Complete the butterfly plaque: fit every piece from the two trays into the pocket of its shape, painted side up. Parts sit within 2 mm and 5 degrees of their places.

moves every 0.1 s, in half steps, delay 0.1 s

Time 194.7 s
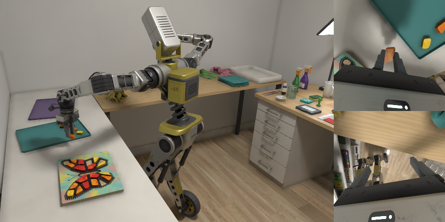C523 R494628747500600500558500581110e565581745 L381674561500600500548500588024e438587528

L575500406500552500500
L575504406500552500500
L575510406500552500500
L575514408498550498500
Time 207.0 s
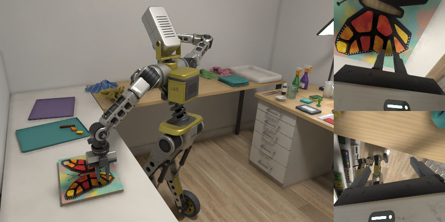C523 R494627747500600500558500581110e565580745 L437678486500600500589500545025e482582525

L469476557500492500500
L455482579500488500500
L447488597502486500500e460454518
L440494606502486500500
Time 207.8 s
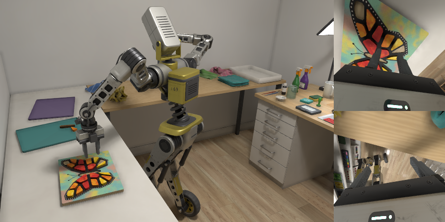C523 R494627747500600500558500581110e565580745 L414673526500600499579501562044e462565532

L437500610502484500500
L439500610502482500500
L439500610500482500500e423502521
L437500608500484500500e423510521
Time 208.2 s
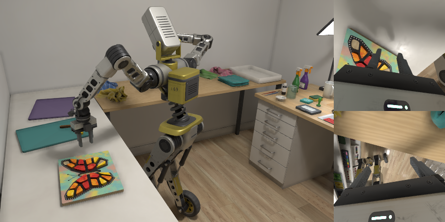C523 R494627747500600500558500581110e565580745 L400673550500600499570500571044e446564537

L437500610502484500500e426522518
L437500610502484500500e428534516
L437502610502484502500
L439502608500484502500
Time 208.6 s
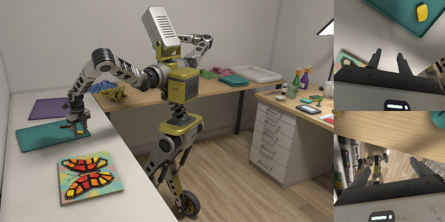C523 R494628747500600500558500581110e565581745 L387674573500600500562500579044e430571540

L450504589500486500500e441572503
L460508568502490500500
L465508558502492502500
L465508556502492502500e459536524
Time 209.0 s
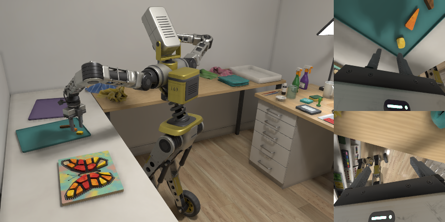C523 R494627747500600500558500581110e565581745 L377675590500600500554500584044e418586542

L465510556502492502500e454494553
L467514559500492500500e449474573
L469514559500492500500e456482569
L477512546e470492551
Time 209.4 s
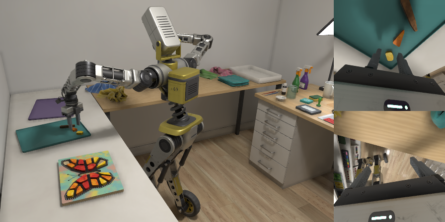C523 R494628747500600500558500581110e565580745 L370678602500600499549500587044e408584555

L485510528502498502500
L492504513
L497500506502500500500
hold
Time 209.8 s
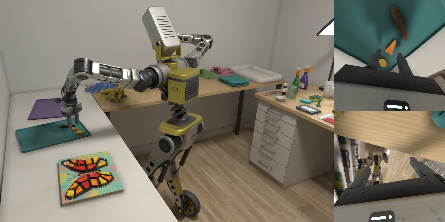C523 R494628747500600500558500581110e565581745 L368679606500600500548500588044e405584559

hold
L500508498500500500495
L500516498
L498520500500498500495
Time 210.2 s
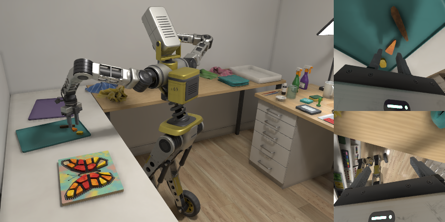C523 R494627747500600500558500581110e565580745 L368681606500600500548500588039e405584560

L498520500
L500518500500500500500
L500512500
hold
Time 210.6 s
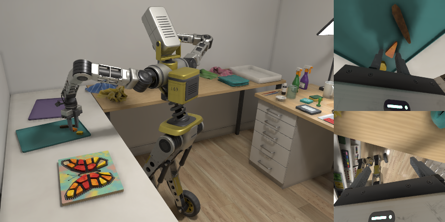C523 R494627747500600500558500581110e565580745 L368685606500600500547500588034e404586561

L500500500500500500495
hold
L500500500500500500495
hold
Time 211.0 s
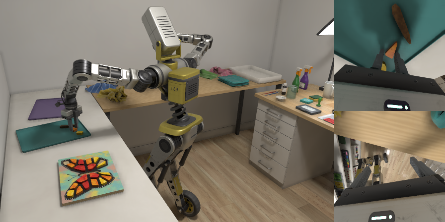C523 R494628747500600500558500581110e565580745 L368685606500600500547500588024e404586561

L500500500500500500495
hold
L500498500
L500484500
L502466498500498500495
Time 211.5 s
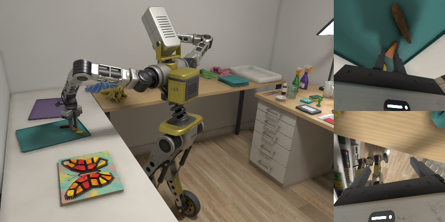C523 R494628747500600500558500581110e565581745 L368684606500600500547500588023e404585561

L510460487500492500500
L519466472500482500500
L531474457500470500500
L538480448500464500500
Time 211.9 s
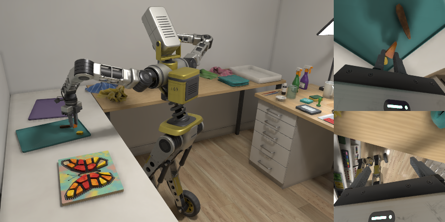C523 R494628747500600500558500581110e565581745 L371677602500600501538500592023e411584551

L543486444498462498500e549500441
L547492441498458498500e548472463
L548496435498454500500e551448478
L550496429498450500500e554436488
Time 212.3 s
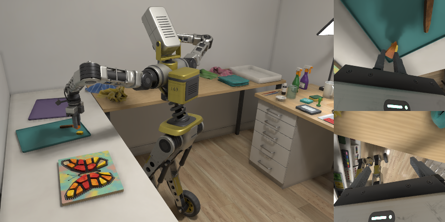C523 R494628747500600500558500581110e565581745 L380674589500600500509500600023e422579542

L560498416500442498500e561428495
L570500401500434498500
L574500396500428500500
L576500396498428500500
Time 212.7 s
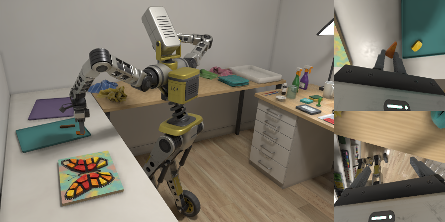C523 R494627747500600500558500581110e565580745 L394674570499600501464499593023e436564541

L576502396498428498500
L576504396500428498500
L576508396500428498500
L574514398498430498500
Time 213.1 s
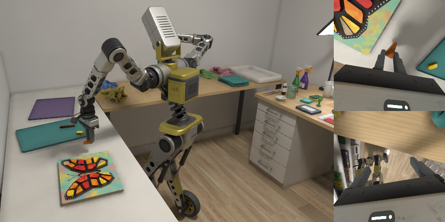C523 R494628747500600500558500581110e565580745 L411674548499600501420499560023e450558541

L567518407498436498500e527498493
L557518420498444500500e519504492
L541514442498462500500
L526510467498478500500
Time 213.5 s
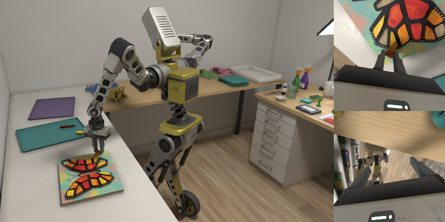C523 R494628747500600500558500581110e565580745 L425678529499600500402499519023e456558538

L512506485500490498500
L502502496500496498500
hold
L500500500
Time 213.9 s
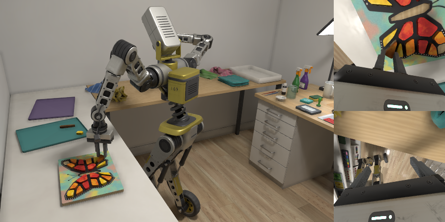C523 R494627747500600500558500581110e565580745 L427679526500600500401500511023e457559538

L500502500
L500504500
L498508500500502500500
L498510500
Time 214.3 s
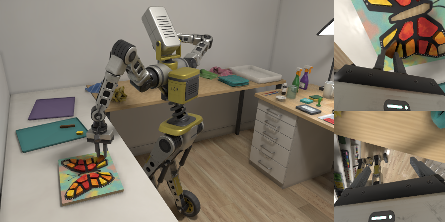C523 R494628747500600500558500581110e565580745 L427679526500600500401500512023e456560537

L500512500
L502512500
L500508500
L500506500
